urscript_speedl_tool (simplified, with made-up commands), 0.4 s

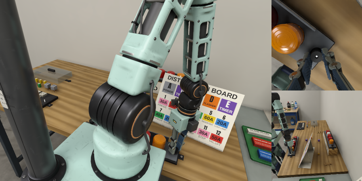R 202 511 458, -1 100 0, 86 1 52, 25. Base. Camera 558, 4 49 87, 100 -8 0

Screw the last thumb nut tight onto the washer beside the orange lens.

speedl(in_tool([0.001, -0.003, 0.001, 0.00, 0.02, 2.14]), a=5)
rq_move(220)
set_base([0.000, 0.000, 0.000])
